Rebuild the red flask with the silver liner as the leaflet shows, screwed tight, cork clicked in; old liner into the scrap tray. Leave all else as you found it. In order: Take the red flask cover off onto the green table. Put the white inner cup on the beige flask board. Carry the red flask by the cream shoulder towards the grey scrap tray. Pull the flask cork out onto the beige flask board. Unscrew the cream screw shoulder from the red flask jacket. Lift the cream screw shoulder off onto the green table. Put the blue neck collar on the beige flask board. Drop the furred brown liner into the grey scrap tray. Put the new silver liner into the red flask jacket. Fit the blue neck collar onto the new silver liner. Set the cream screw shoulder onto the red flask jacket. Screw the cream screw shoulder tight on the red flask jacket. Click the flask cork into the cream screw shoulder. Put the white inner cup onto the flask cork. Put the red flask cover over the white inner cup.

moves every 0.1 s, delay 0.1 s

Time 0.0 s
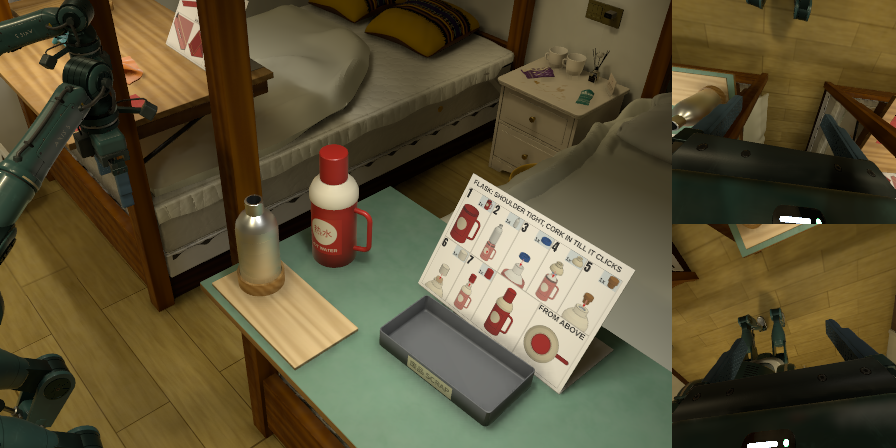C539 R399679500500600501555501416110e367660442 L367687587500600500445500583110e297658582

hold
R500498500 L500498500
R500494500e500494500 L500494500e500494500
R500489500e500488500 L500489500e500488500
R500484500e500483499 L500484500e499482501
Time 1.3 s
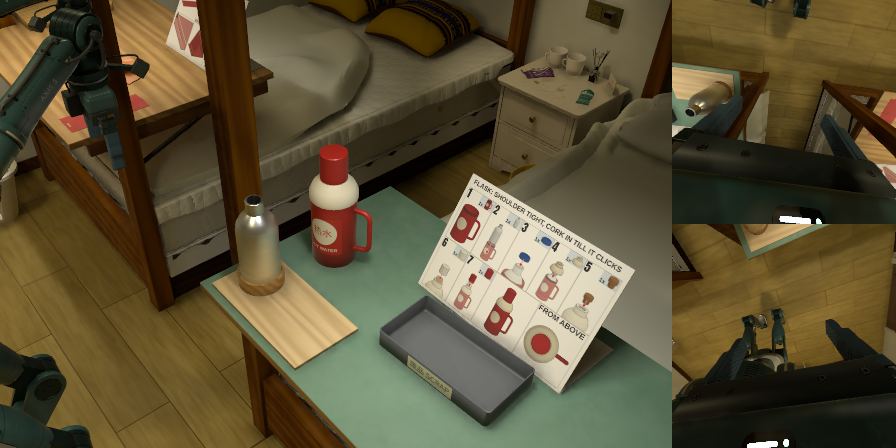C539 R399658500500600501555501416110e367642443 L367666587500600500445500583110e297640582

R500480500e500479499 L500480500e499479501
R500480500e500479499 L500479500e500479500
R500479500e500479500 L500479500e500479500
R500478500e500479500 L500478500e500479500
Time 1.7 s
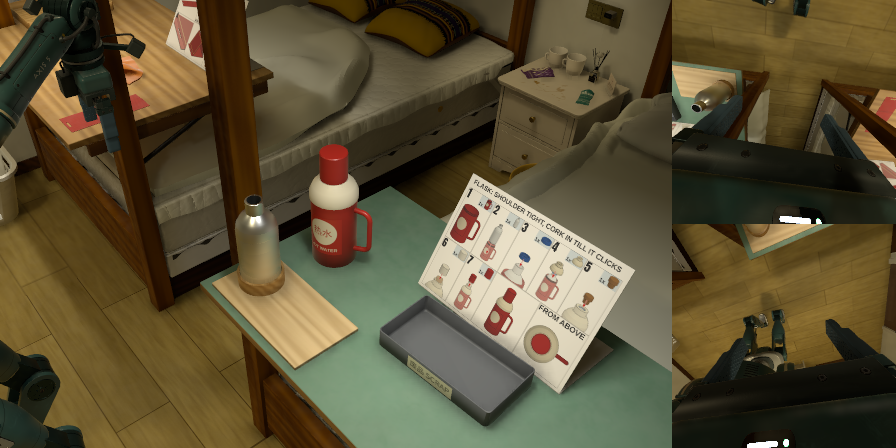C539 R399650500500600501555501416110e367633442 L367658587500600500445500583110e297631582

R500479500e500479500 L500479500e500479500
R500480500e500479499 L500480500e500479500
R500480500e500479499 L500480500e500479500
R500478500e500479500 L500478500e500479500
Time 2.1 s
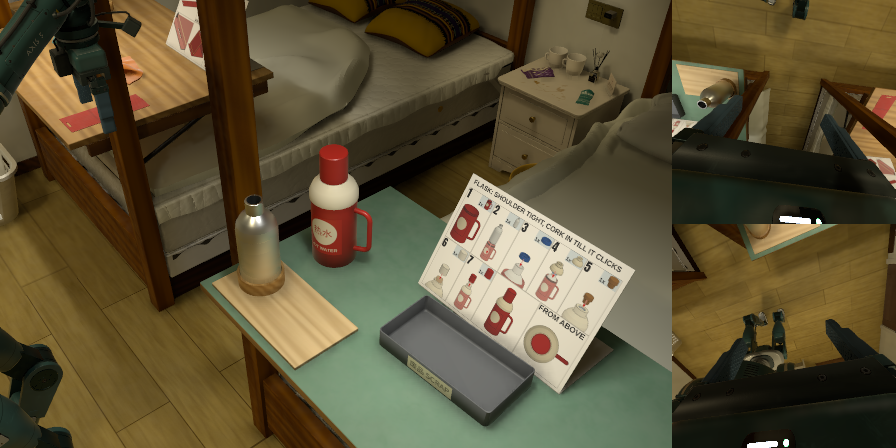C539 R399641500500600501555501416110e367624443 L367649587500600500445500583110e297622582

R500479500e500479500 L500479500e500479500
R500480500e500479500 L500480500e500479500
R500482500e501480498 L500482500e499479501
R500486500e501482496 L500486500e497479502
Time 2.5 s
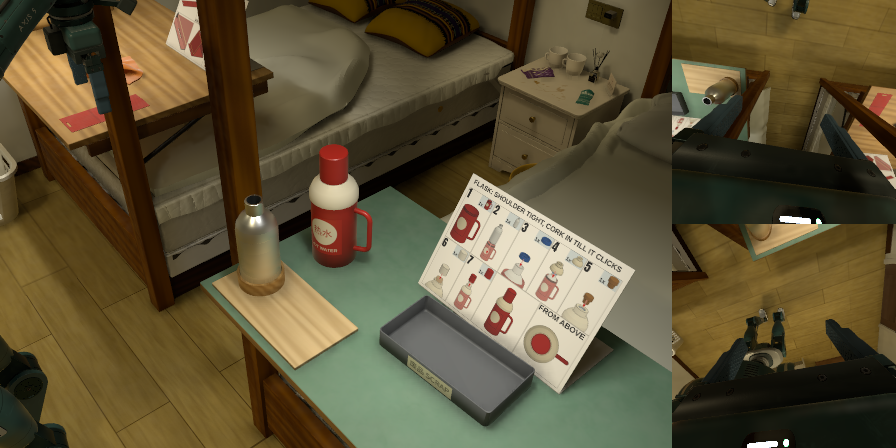C539 R399632500500600501555501416110e367615443 L367640587500600500445500583110e297613582

R500493500e501489497 L500492500e498487501
hold
L500500500
hold
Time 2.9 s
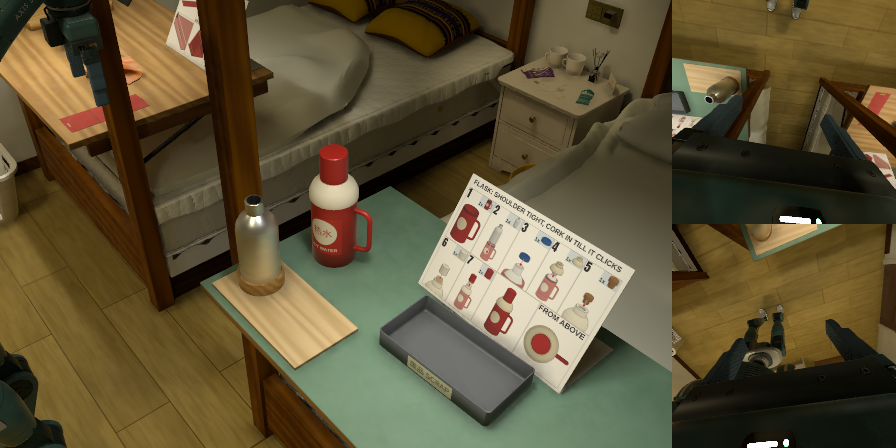C539 R399629500500600501555501416110e368610441 L367637587500600500445500583110e297608582

hold
hold
B500499500
B501497500
B503494501
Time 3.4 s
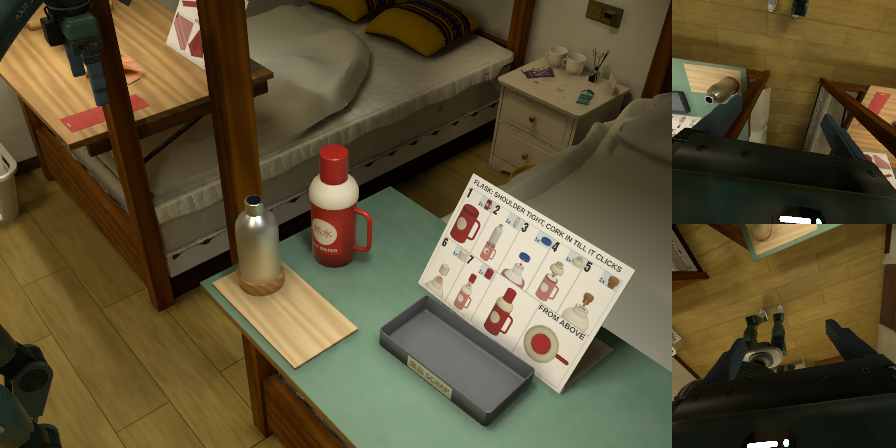C539 R399629500500600501555501416110e368610441 L367637587500600500445500583110e297608582

B504492501
B505490501
B505487501
B507484501
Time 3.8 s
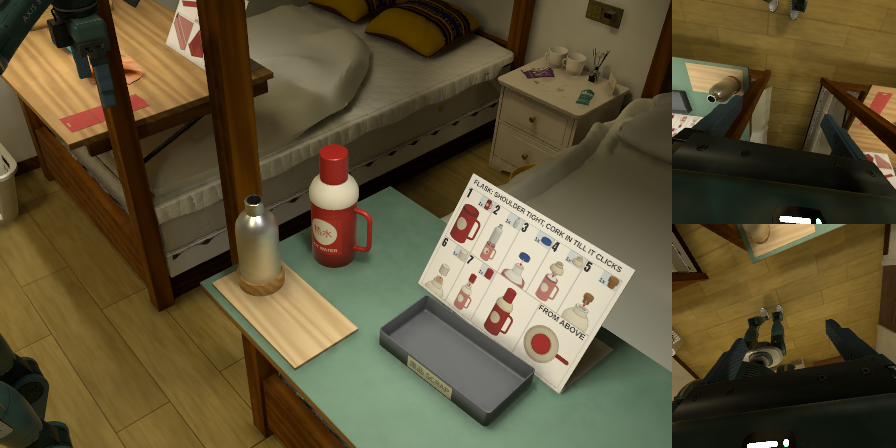C539 R403629498500600501555501417110e371610440 L370637585500600500445500583110e299608581

B508482502
B509481502
B509479502
B510476502
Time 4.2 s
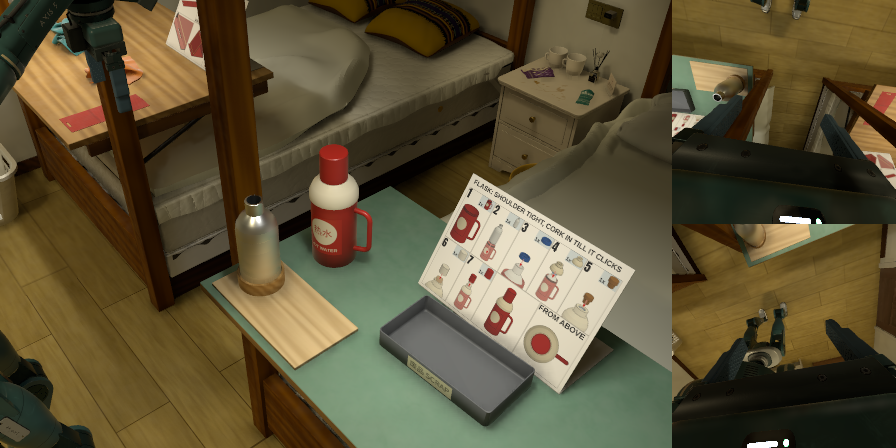C539 R410629494500600501556501417110e378610436 L377637581500600500444500583110e306608576

B511474503
R501500499 B512472503
B513470503
B514469503
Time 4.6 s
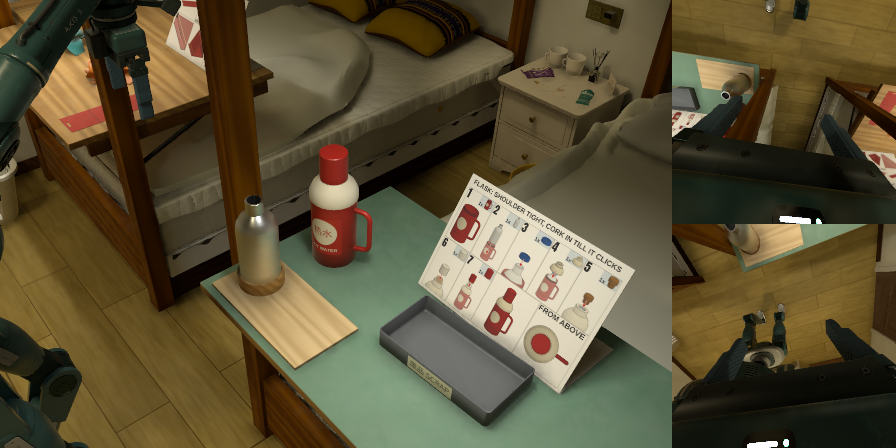C539 R420629488500600501556501417110e388610430 L386637575500600500443500582110e315608570

B515468503
B515466503
B516464503
B516463504
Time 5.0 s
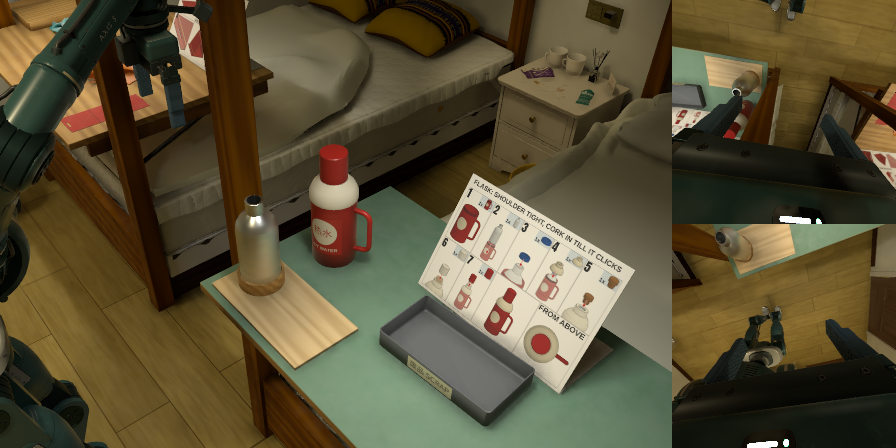C539 R433629481500600501557501418110e401610423 L399637568500600500443500582110e327608562

B517462504
B517461504
B517461504
B517460504
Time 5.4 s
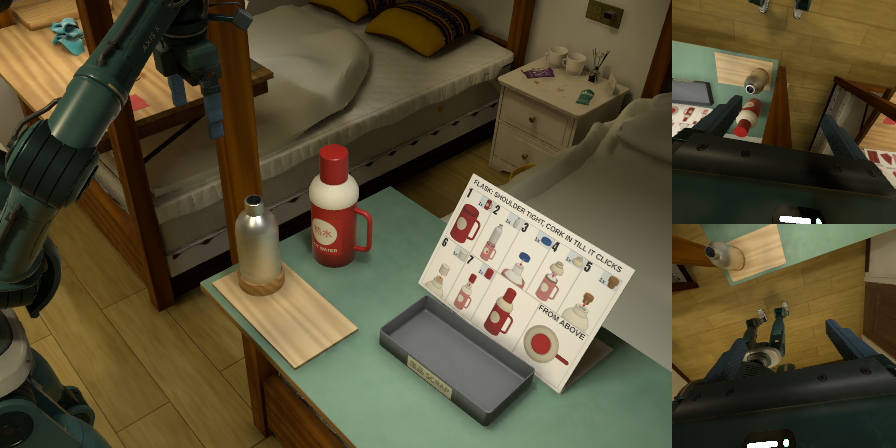C539 R449629473500600501558501418110e417610415 L413637559500600500442500581110e341608553

B518459504
B518459504
B518459504
B518459504
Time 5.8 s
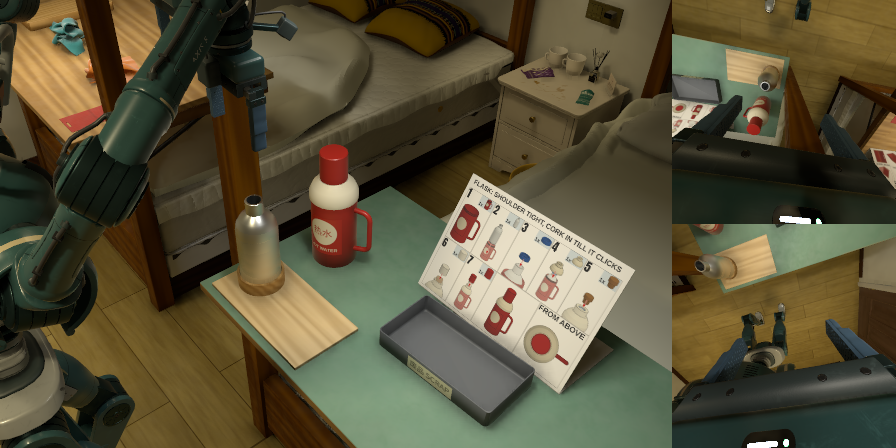C539 R465629465500600501559501419110e434610406 L428637550500600500441500581110e356608544

B519459504
B519459504
B518459504
B517460504
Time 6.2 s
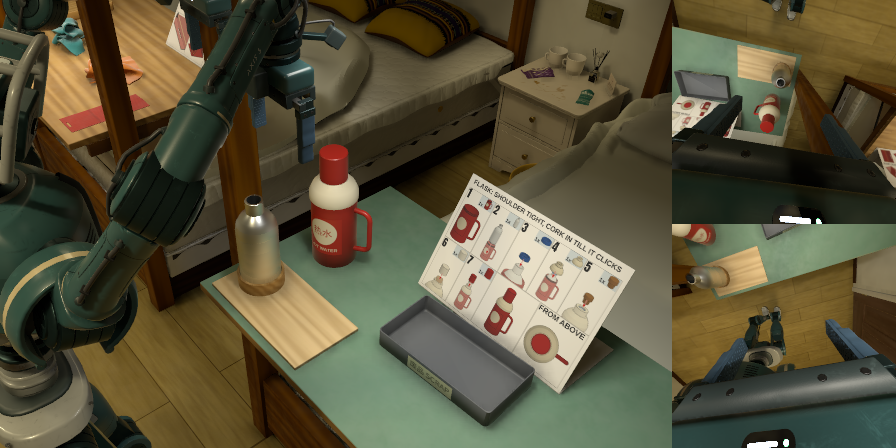C539 R482629457500600501560501420110e451610398 L444637542500600500440500580110e372608534

B517461503
B517462503
B517462504
B516463504
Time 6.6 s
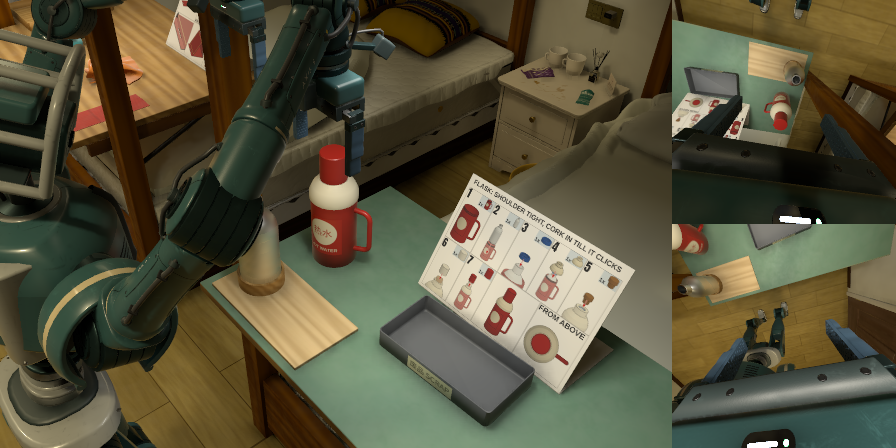C539 R497629449500600501561501420110e468610390 L459637534500600500439500579110e387608525

B515465503
B515466503
B515467503
B514469503
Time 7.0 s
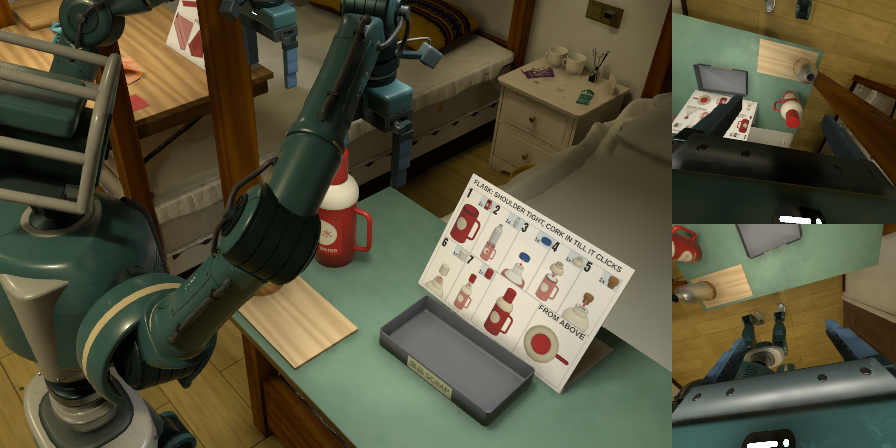C539 R511629442500600501561501421110e483610383 L472637527500600500438500579110e401608517

B513471503
B512473503
B511475503
B510476502
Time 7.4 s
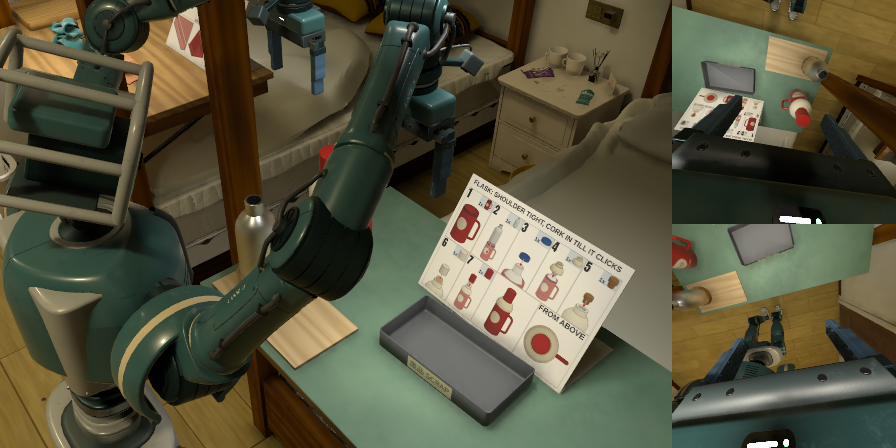C539 R523629437500600501562501422110e496610377 L483637521500600500438500578110e412608511

B509478502
B508481502
B508483502
B507485501
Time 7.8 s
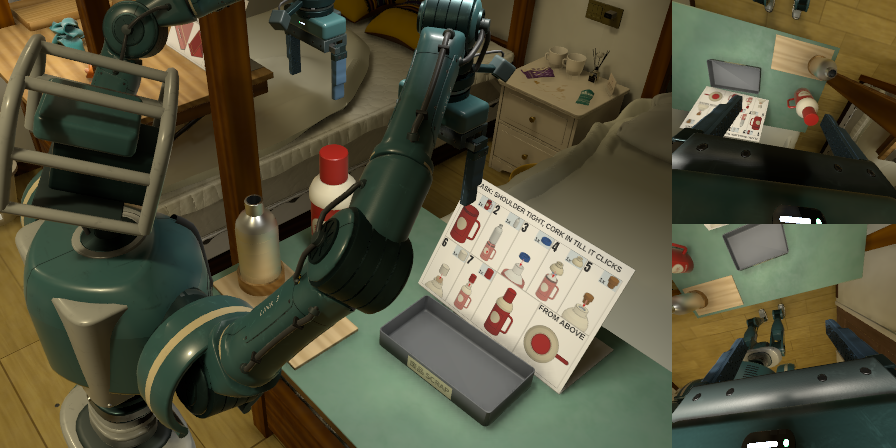C539 R532629433500600501563501422110e505610373 L491637517500600500437500578110e421608506

B506487501
B504490501
B503493501
B502495500
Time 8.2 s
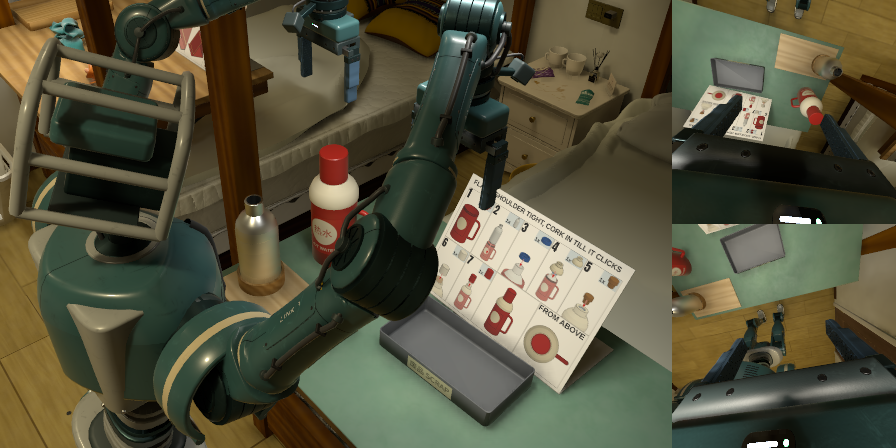C539 R537629431500600501563501422110e510610370 L496637515500600500437500577110e426608503

hold
hold
hold
hold
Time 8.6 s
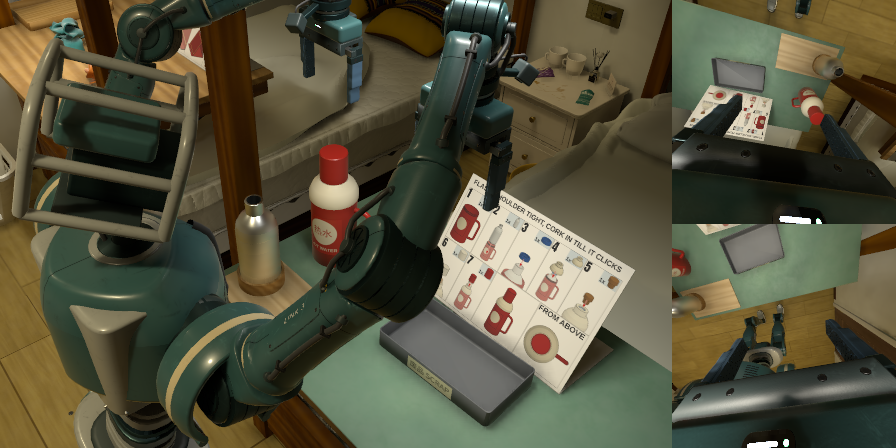C539 R538629430500600501563501422110e512610370 L497637514500600500437500578110e427608503

R510511497500498499460 L500511510500496500476e497504512
R521523492500496499460 L500522521500492500500e495510524
R530534489500495499460 L501532531500489500500e494516533
R533539488501494499460 L501536535500487500500e495518533
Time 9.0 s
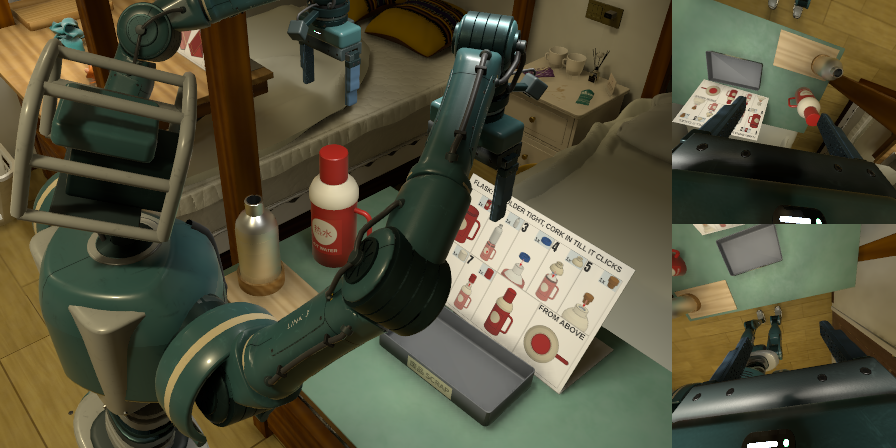C539 R543635428501600501566500425090e514612367 L496643520500600500431500572096e426610508

R534542487502493498460 L500539537500486500500e496519531
R533543485503492497461 L500539537500486500500e497520528
R530544485503491497500 L500539537500486499500e498521526
R529545486504490497500 L500539537500486499500e499523525
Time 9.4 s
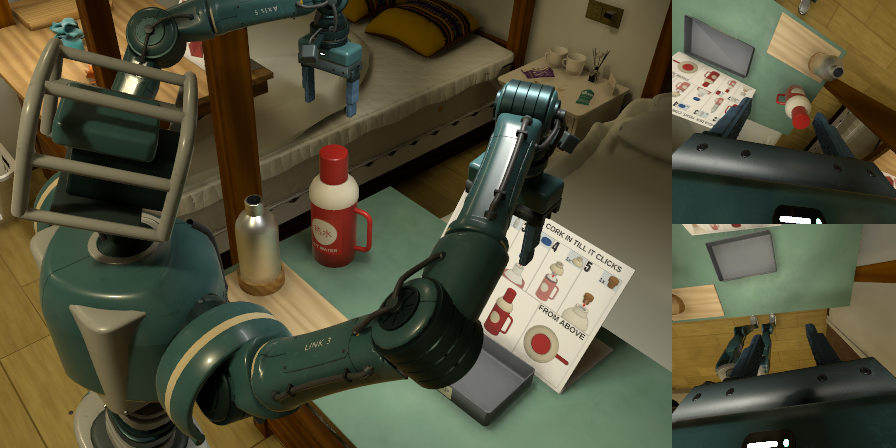C539 R557653423504600504573500432054e521622359 L496660536500600500418500557086e425618521

R527547487505490496500 L500539537500486500500e501525523
R526547487506490495500 L500539538500486500500e502526521
R524548488508489494500 L500539538501486500500e503525518
R521549489509488494500 L500539537501486500500e504528517
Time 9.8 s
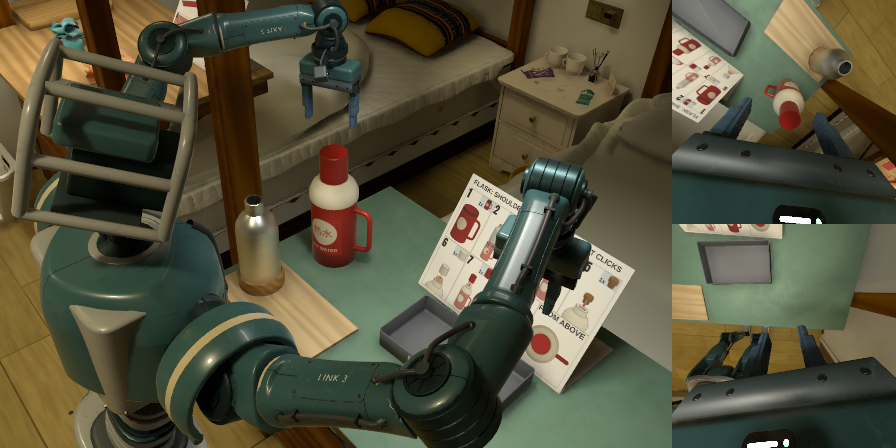C539 R569673417509599513583500444038e526635349 L496677552500600499408500539086e425628531

R518550490511488494500 L500539537500486500500
R515551492513489493500 L500539537500486500500
R510550493515490493500 L500538537501487500500
R504550493515491493500 L501537535501487499500e510529508
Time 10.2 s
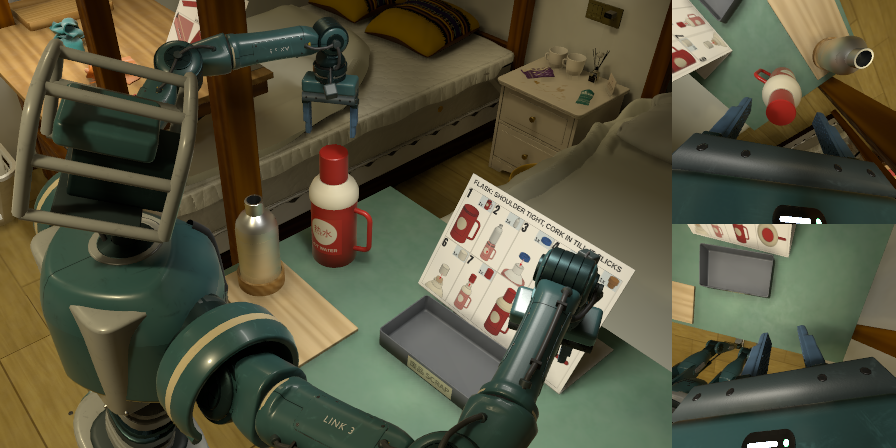C539 R577695414514594532591500459038e526653337 L496693568500600499402500519086e428640537

R498550494516493493500 L500531529500489499500e511528507
R494550495517495494500 L499523522500492500500
R488549493518497494500e464568479 L500512511501496500500
R484548491517500494500e456566483
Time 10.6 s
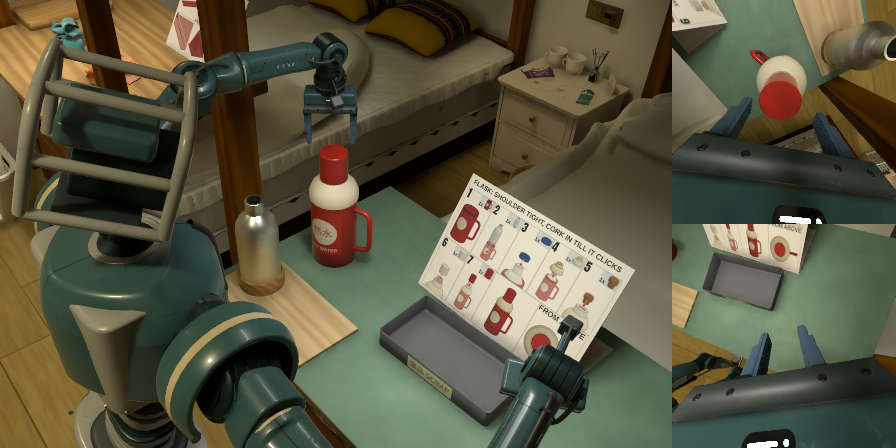C539 R576716411519582555595500468038e518678326 L496705579500600499400500505086e432651539

R480545488516503494500e447562487 L500499500
R478541486514505495500e443554492 L499499501500500500500
R481533484510506496500e448539496
R484524488507506497500
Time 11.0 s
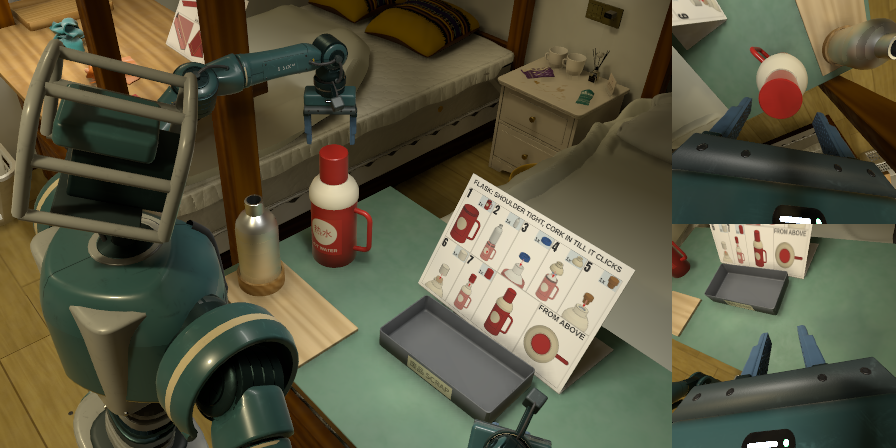C539 R567735406528566570593500463038e497704320 L496705579500600500400500504086e433652539

R480516503505501499500
R474513519503494499500
R467512530503490499500
R461514536504489499500
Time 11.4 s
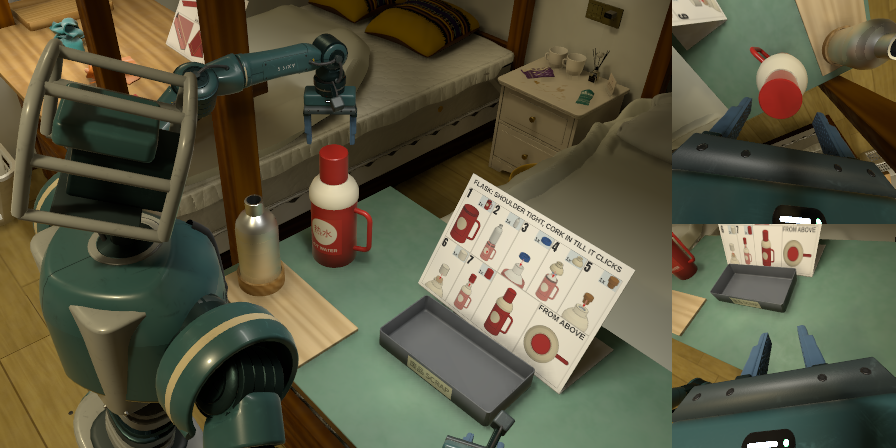C539 R558742409528560575594499465038e484712320 L496705579500600500400500504086e433652539

R458515538505488499500
R458515539505488499500
R458515538505488500500
R459515536505488500500
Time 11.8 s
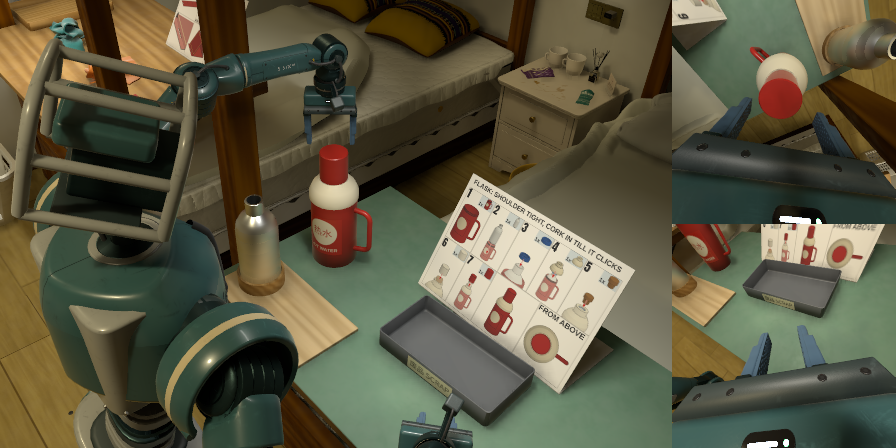C539 R541748425516554582598500481038e482717323 L496705579500600500400500504086e433652539

R466512530504490499500
R475509522503493500500
R487505512501496500500
hold
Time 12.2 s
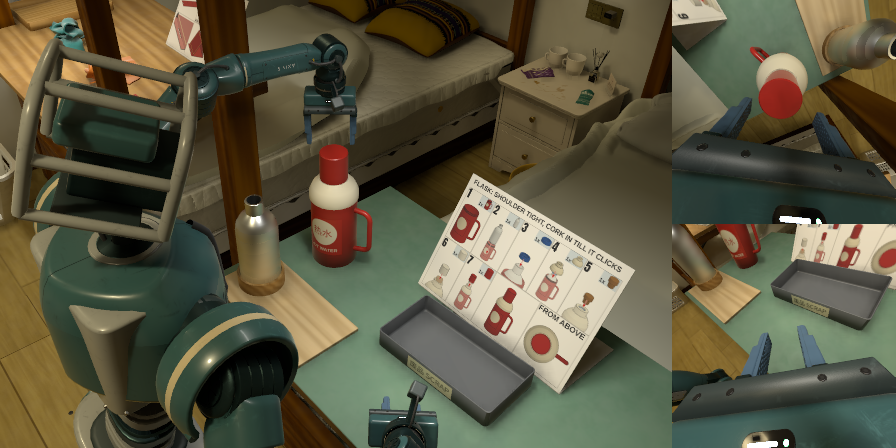C539 R528753437505550587600500494038e482722327 L496705579500600500400500504086e433652539

R499500500
hold
hold
hold
L503508497
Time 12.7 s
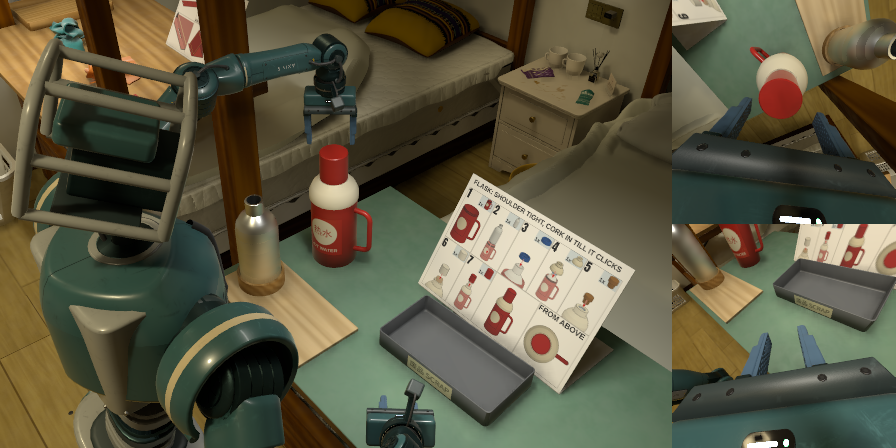C539 R527753437505550586600500495038e482723327 L496705579500600500400500504086e433652539

L505516495
L504521496
L502522499
L500520500
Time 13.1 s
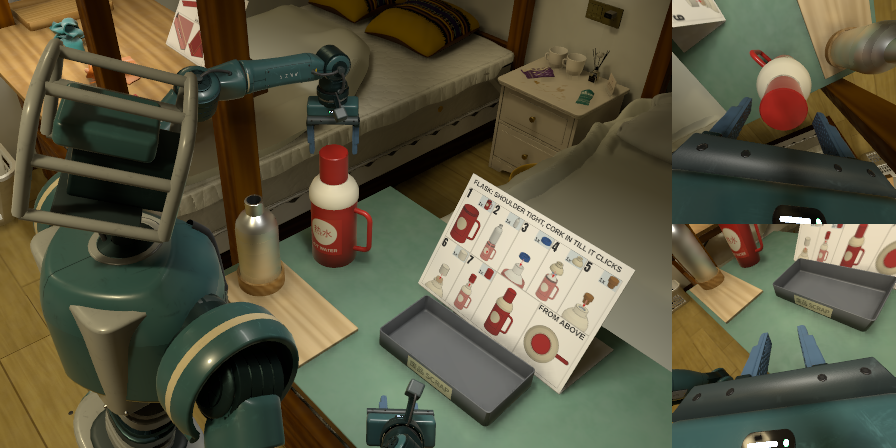C539 R527753437505550586600500495038e482723327 L498712578500600500400500504086e433654539

L500518500500500500460
L500512500500500500460
L500507500500500500460
L499503500500500500460
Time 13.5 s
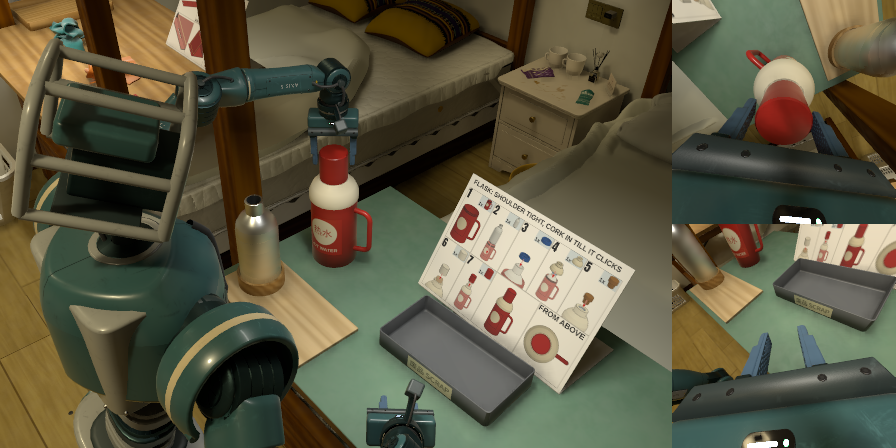C539 R527753437505550586600500495038e482723327 L498718578500600500400500504070e433657540

L499502500500500500460
L500502500500500500490
L500502500500500500490
L500502500500500500490
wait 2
L500489500
L500474500
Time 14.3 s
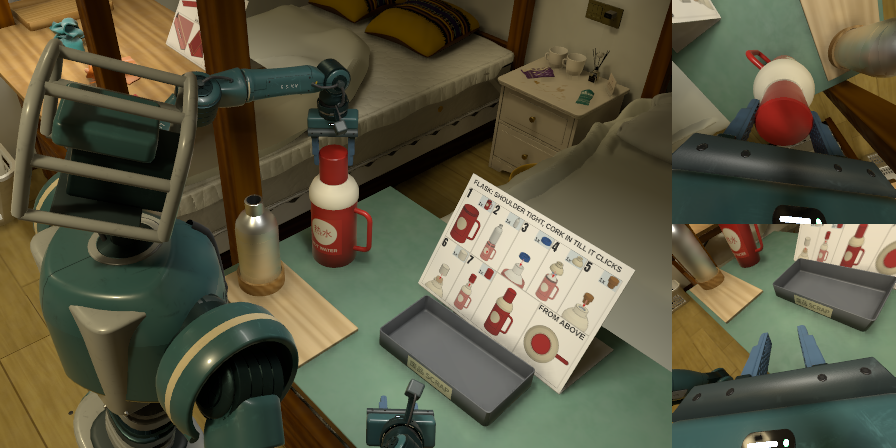C539 R527753437505550586600500495038e482723327 L498719578500600500400500504067e433657540

L500460501
L500456500
L500462500
L500473500
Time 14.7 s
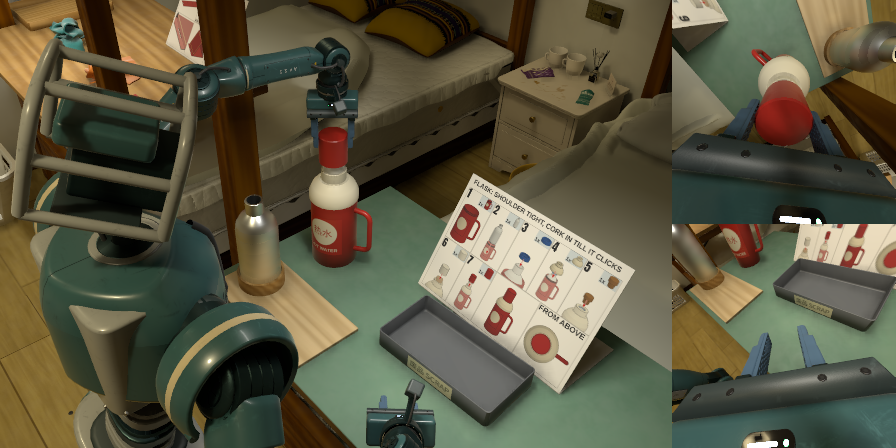C539 R527753437505550586600500495038e482723327 L497704578500600500400500504067e434652538

L500486500
L500495499
hold
hold
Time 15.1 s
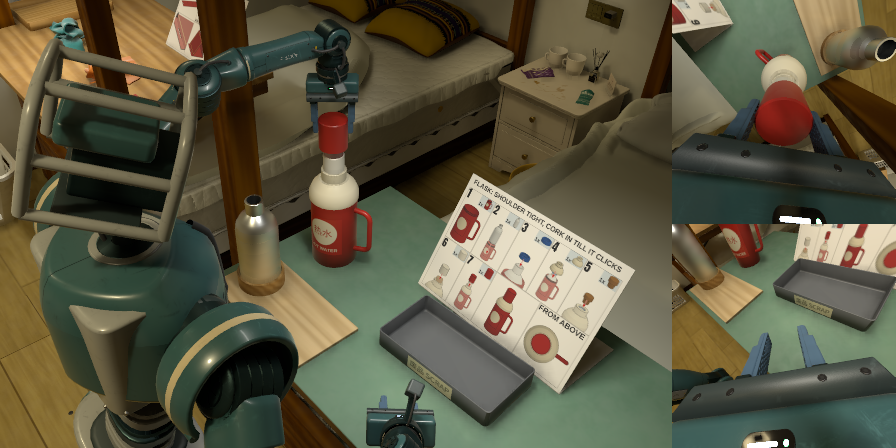C539 R527753437505550586600500495038e482723327 L498697578500600500400500504067e435649537

L504490493
L509483484500499500500
L516489470500498500500e503487493
L520505460500498500500e502489495
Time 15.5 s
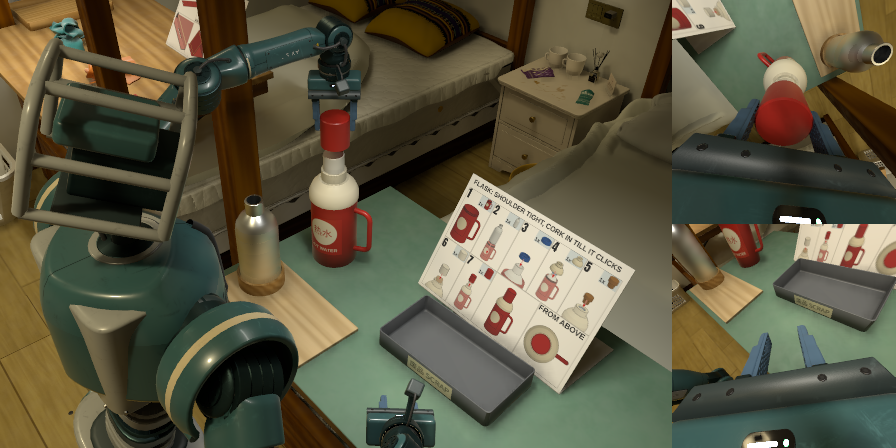C539 R527753437505550586600500495038e482723327 L499693575500600500400500504067e436647536

L522518458500498500500
L521526460499497500500
L520532462499497500500
L518536464
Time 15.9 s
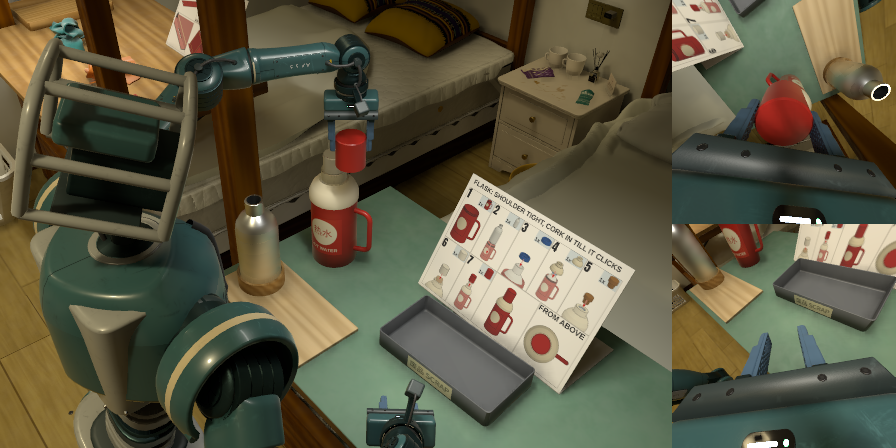C539 R527753437505550586600500495038e482723327 L508699558500600500400500500067e437645534

L517539467500498499500
L515541470500497499500
L514543472
L513544474499498500500e517517492
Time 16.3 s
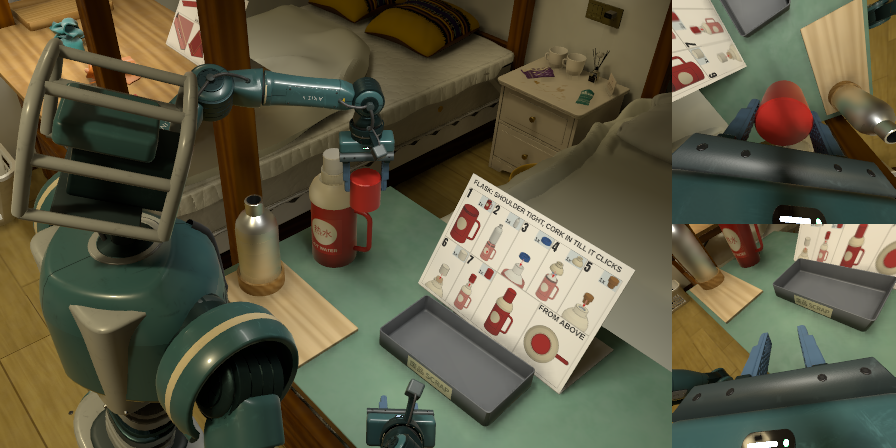C539 R527753437505550586600500495038e482723327 L515716544500600500400500496067e442650532

L512546476499498500500
L511547479500497500500
L510549481
L509549484500498500500
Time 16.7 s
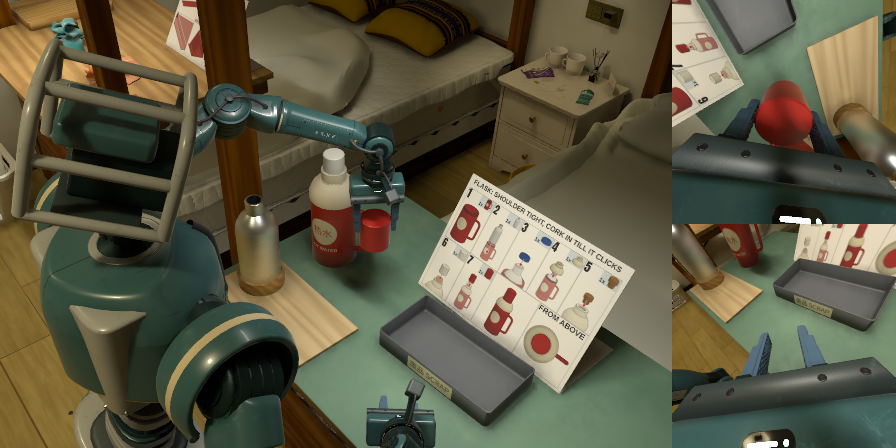C539 R527753437505550586600500495038e482723327 L521735534500600500400500493067e449659529

L507550486500497500500
L506551488500497499500
L504551490500498499500
L503549494500498499500
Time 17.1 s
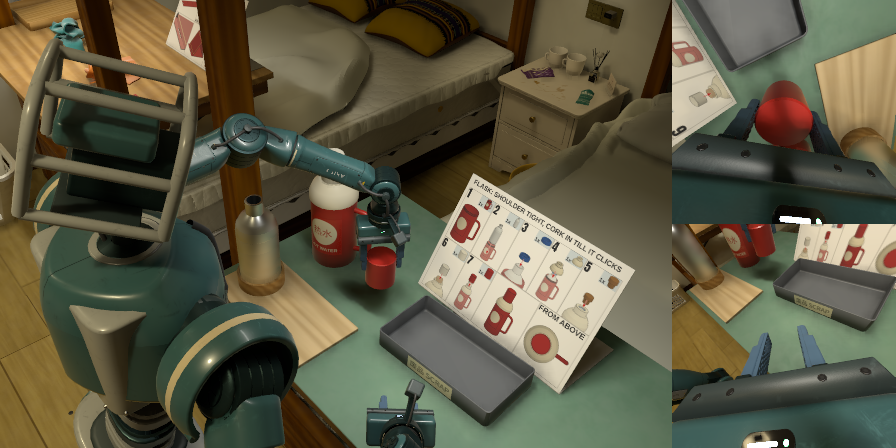C539 R527753437505550586600500495038e482723327 L524757528500600500401500489067e455673524

L502542496500498500500
L501533498
L501523500
L500516500
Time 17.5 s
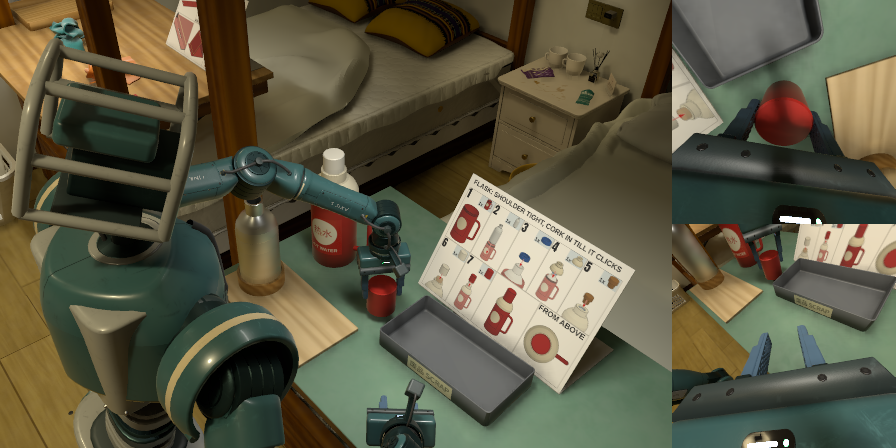C539 R527753437505550586600500495038e482723327 L525775526500600499401499487067e459686518

L500508500
hold
hold
hold
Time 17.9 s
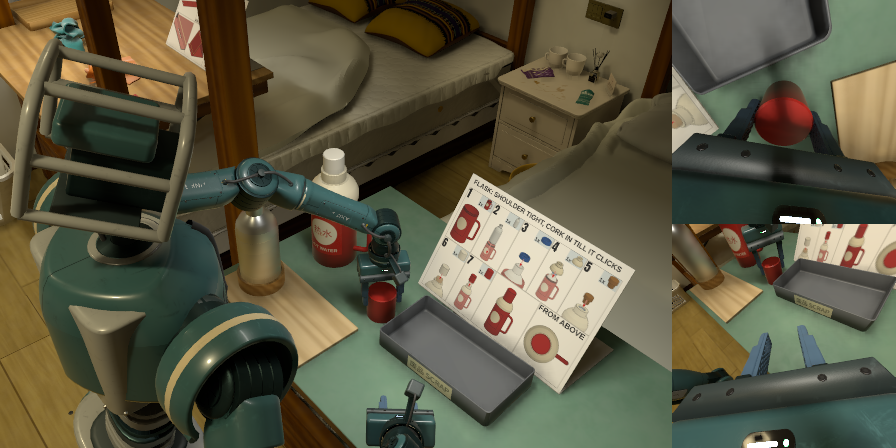C539 R527753437505550586600500495038e482723327 L525779526500600500401500487067e459690516

L499502500500499500515
hold
hold
hold
L500492500
